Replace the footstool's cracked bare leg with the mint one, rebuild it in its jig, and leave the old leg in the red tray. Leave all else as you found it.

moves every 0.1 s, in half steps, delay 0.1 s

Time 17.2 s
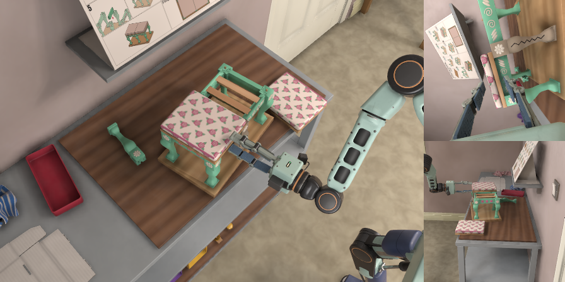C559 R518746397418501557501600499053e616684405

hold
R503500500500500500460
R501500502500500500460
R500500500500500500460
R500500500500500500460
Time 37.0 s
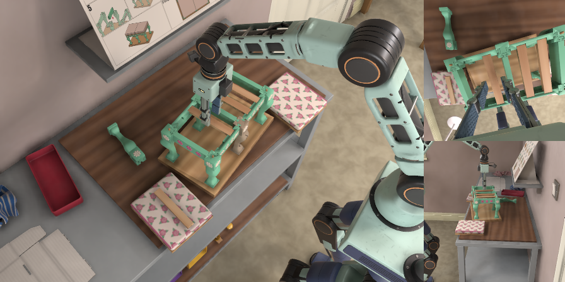C559 R502742420499600500558500581038e569635377

R500520500
R500510500
hold
hold
R500500500500500500462
hold
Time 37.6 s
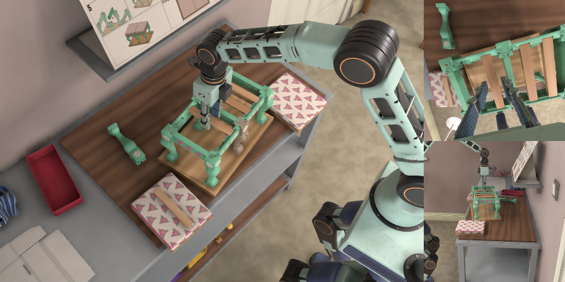C559 R502746420500600500558500582038e568636378

hold
hold
hold
hold
hold
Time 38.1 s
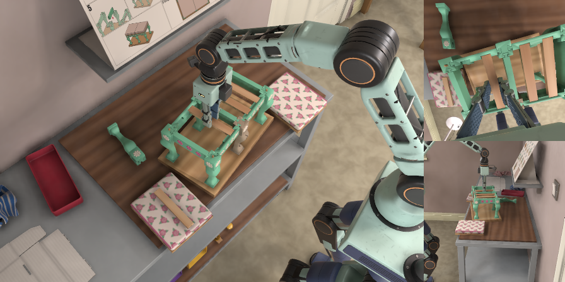C559 R502746420500600500558500582022e568636378

hold
R500484500
R499470498
R497464493
R493468482
R485478456499504498500
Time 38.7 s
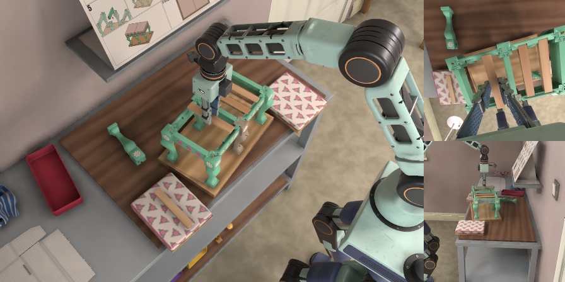C559 R502740419499600500558500582022e569635377

R475490428500508500500
R465498400502512499500
R461500385500516500500
R458502382500520500500
R460506388498520501500
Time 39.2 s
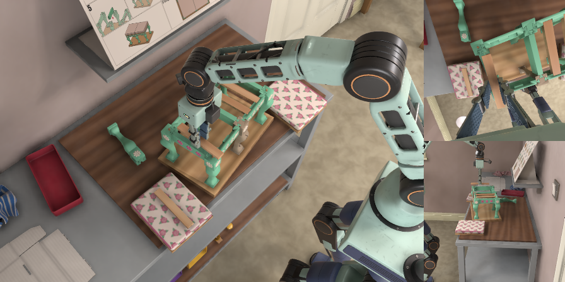C559 R493738395500600501566500575022e568633367

R465522400497514500500
R474542421497508500500
R484572449
R490596472
R496612488
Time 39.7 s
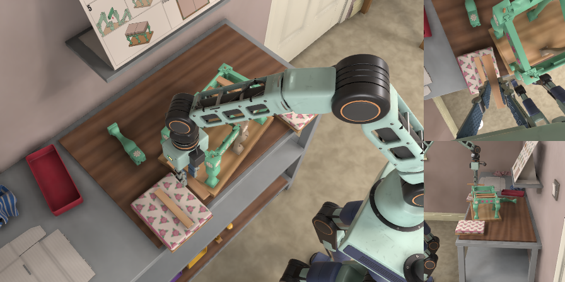C559 R486750374500600500573500568022e561636358

R499618498501502502500
R501604502
R501580502
R501548502
R500524500
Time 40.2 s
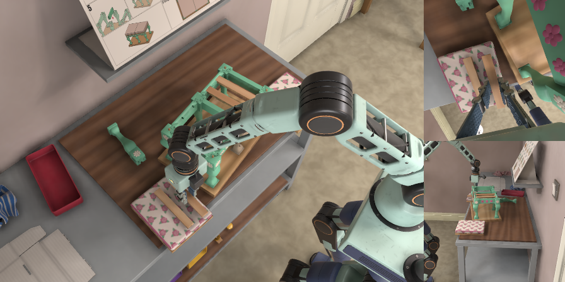C559 R485777373500600500573500568022e550648359

R500510500
hold
hold
R502502499
R500504500500500500516
hold
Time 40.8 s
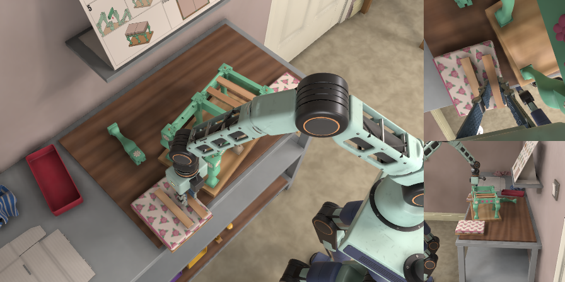C559 R485779373499600500573500568022e549650359

hold
R500500500
R501498502
R500482500
R500462500
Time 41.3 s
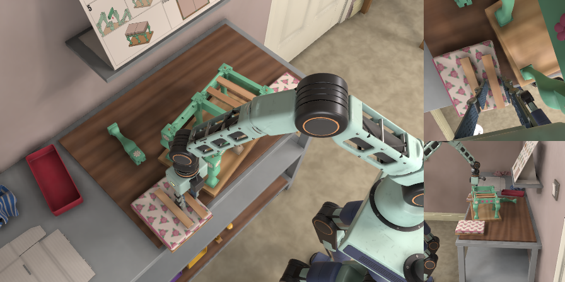C559 R485779373500600500573500568038e549650359

R500430500500498500500
R500406500
R500390500500496500500
R502386506499494498500
R508400519499492498500
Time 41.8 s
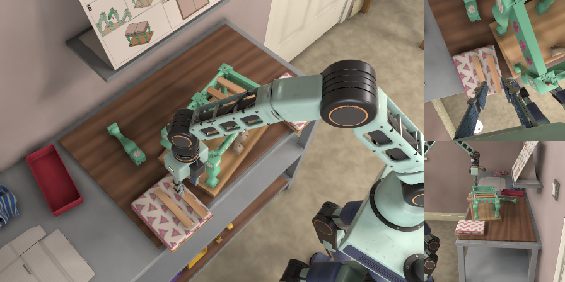C559 R486756373499600500572501570038e558640358

R515416537500492500500
R525440557502492499500
R533460576500492497500
R540482594499492498500
R546494607500492500500
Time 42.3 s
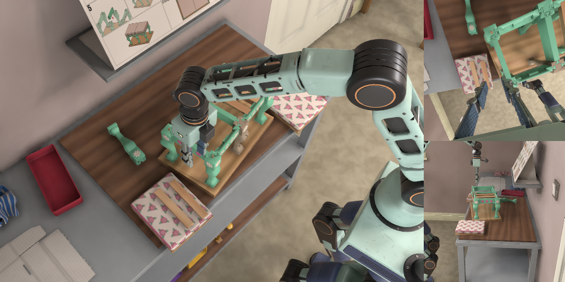C559 R491738385500600500567500574038e568632362

R551498613500492500500
R551500613500492500500
R551500613502492499500e509504536
R550500612502492499500
R547500606502494499500
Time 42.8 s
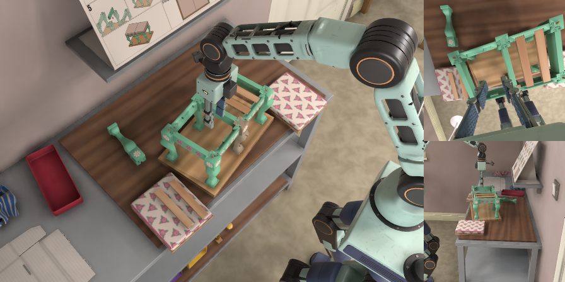C559 R506737418500600500560500580038e573631373

R545502600
R533508576501498502500
R519514546
R510516522
R503512507502500499500
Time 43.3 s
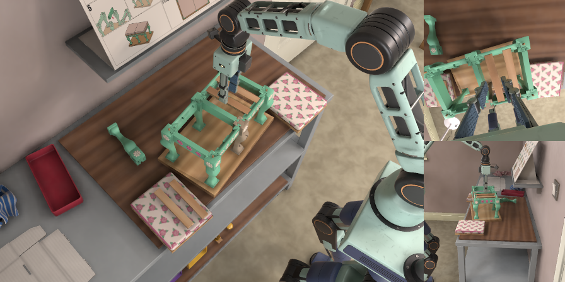C559 R515739439499600499558501581038e574634383

R501508502
R498504501
hold
hold
hold
R500512497
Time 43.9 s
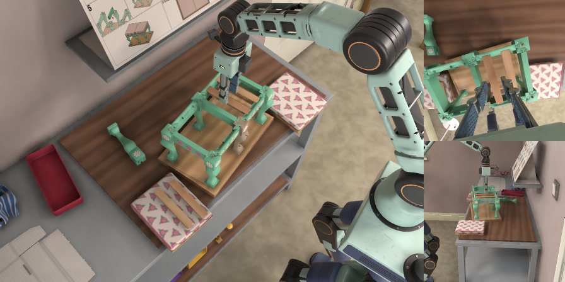C559 R515741439500600500558500581038e573635384

R499522496
R499526496
R499522498
R500514500
hold
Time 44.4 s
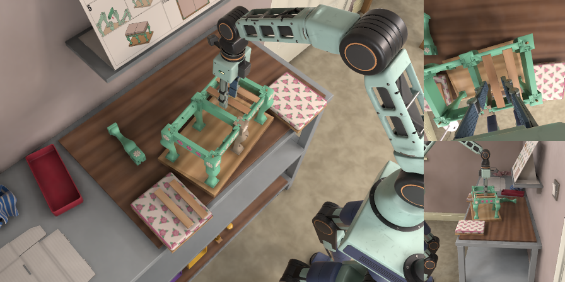C559 R515746438500600500558500581038e572636385

hold
R500500500500500500462
hold
hold
hold
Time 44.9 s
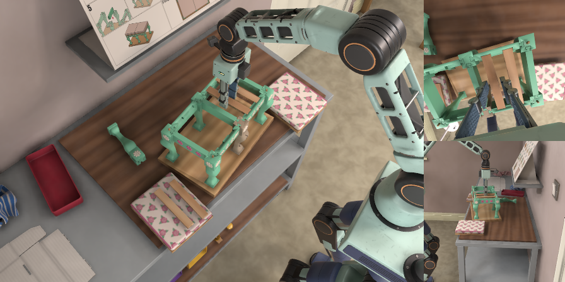C559 R515747439500600500558500581033e572636385

hold
hold
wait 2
R500482500
R501468502
R508462504
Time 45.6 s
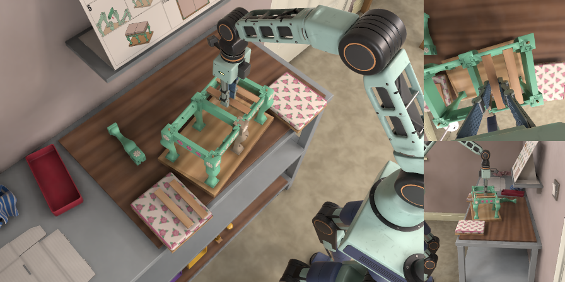C559 R515745439500600500558500581022e572636385

R519468508
R547480516500504500500
R575492526500506500500
R599498536500510500500
R614498542499514498500
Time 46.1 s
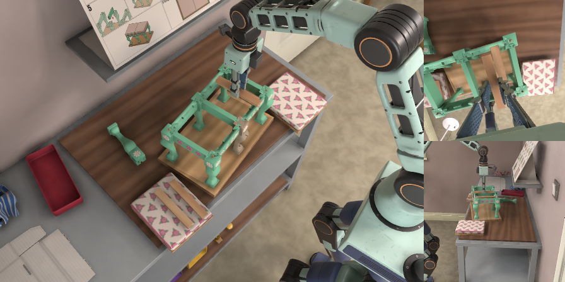C559 R525739442500600500560500580022e579631384

R622498542499514498500
R619502542500514500500
R606516538500512500500
R588534532500508497500
R562564522500504497500
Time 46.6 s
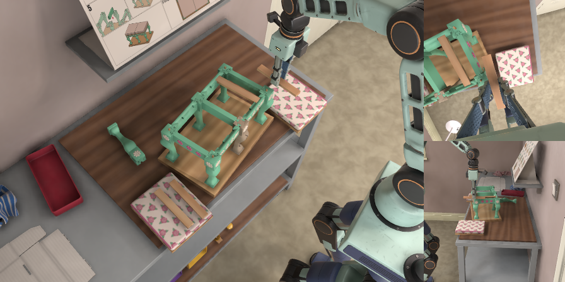C559 R556740453499600500569501572022e591626385

R539588512
R518608506
R505616503
R500604500
R499582498
